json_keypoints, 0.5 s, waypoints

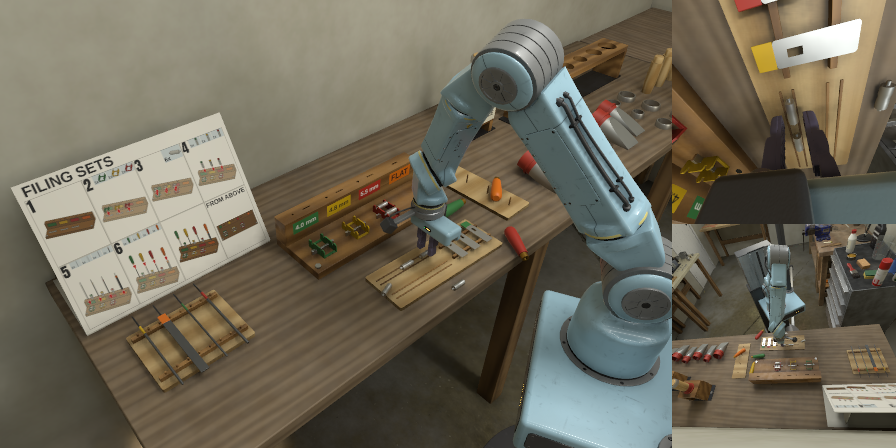R 441 -118 38, 0 0 -100, -88 48 0, 20. Camera 260 765 819, 31 -71 -63, -92 -39 -1
{"arm": {"points": [440.3, -118.2, 158.0, 457.9, -127.9, 38.1, 423.1, -108.8, 38.0]}}

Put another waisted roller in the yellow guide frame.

{"arm": {"points": [437.7, -117.8, 144.8, 454.9, -126.6, 24.7, 420.2, -107.5, 24.9]}}
